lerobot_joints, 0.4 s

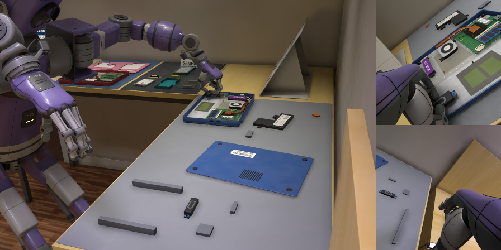R joints 119 58 -57 119 -110 97 -126, 514 -215 220, 0 0 -100, 100 0 0, 96, tips 15 -12 123, 21 106 124, 4 106 125, -13 107 122. L joints 111 114 -93 88 105 -47 -18, 306 642 23, -13 -3 -99, -97 -22 13, 6, tips 19 -32 107, 18 -60 108, 6 -45 62, -10 -43 56. Torso joints 315. Base. Camera 1077 -596 514, -54 75 -39, 82 57 -5
{"right_j1.pos": 119.3, "right_j2.pos": 58.4, "right_j3.pos": -56.7, "right_j4.pos": 119.4, "right_j5.pos": -109.6, "right_j6.pos": 96.7, "right_j7.pos": -126.3, "right_grip.pos": 100, "right_thumb_x.pos": 14.9, "right_thumb_y.pos": -12.0, "right_thumb_z.pos": 123.1, "right_index_x.pos": 21.1, "right_index_y.pos": 105.7, "right_index_z.pos": 124.2, "right_middle_x.pos": 3.9, "right_middle_y.pos": 106.3, "right_middle_z.pos": 125.3, "right_ring_x.pos": -12.5, "right_ring_y.pos": 106.7, "right_ring_z.pos": 121.6, "left_j1.pos": 110.9, "left_j2.pos": 113.7, "left_j3.pos": -92.7, "left_j4.pos": 88.3, "left_j5.pos": 104.7, "left_j6.pos": -47.4, "left_j7.pos": -17.7, "left_grip.pos": 6, "left_thumb_x.pos": 19.1, "left_thumb_y.pos": -31.6, "left_thumb_z.pos": 107.1, "left_index_x.pos": 18.0, "left_index_y.pos": -60.0, "left_index_z.pos": 108.5, "left_middle_x.pos": 6.5, "left_middle_y.pos": -45.2, "left_middle_z.pos": 62.3, "left_ring_x.pos": -9.9, "left_ring_y.pos": -43.2, "left_ring_z.pos": 55.6, "t1.pos": 314.7, "forward.pos": 0.0, "left.pos": 0.0, "turn_left.pos": 0.0}

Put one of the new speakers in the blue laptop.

{"right_j1.pos": 119.3, "right_j2.pos": 58.4, "right_j3.pos": -56.7, "right_j4.pos": 119.4, "right_j5.pos": -109.6, "right_j6.pos": 96.7, "right_j7.pos": -126.3, "right_grip.pos": 100, "right_thumb_x.pos": 14.9, "right_thumb_y.pos": -12.0, "right_thumb_z.pos": 123.1, "right_index_x.pos": 21.1, "right_index_y.pos": 105.6, "right_index_z.pos": 124.3, "right_middle_x.pos": 3.9, "right_middle_y.pos": 106.3, "right_middle_z.pos": 125.3, "right_ring_x.pos": -12.6, "right_ring_y.pos": 106.7, "right_ring_z.pos": 121.6, "left_j1.pos": 111.2, "left_j2.pos": 113.3, "left_j3.pos": -94.3, "left_j4.pos": 88.0, "left_j5.pos": 105.5, "left_j6.pos": -46.0, "left_j7.pos": -19.9, "left_grip.pos": 0, "left_thumb_x.pos": 19.5, "left_thumb_y.pos": -41.5, "left_thumb_z.pos": 101.3, "left_index_x.pos": 20.2, "left_index_y.pos": -49.9, "left_index_z.pos": 103.1, "left_middle_x.pos": 6.5, "left_middle_y.pos": -45.2, "left_middle_z.pos": 62.2, "left_ring_x.pos": -9.9, "left_ring_y.pos": -43.3, "left_ring_z.pos": 55.6, "t1.pos": 314.7, "forward.pos": 0.0, "left.pos": 0.0, "turn_left.pos": 0.0}
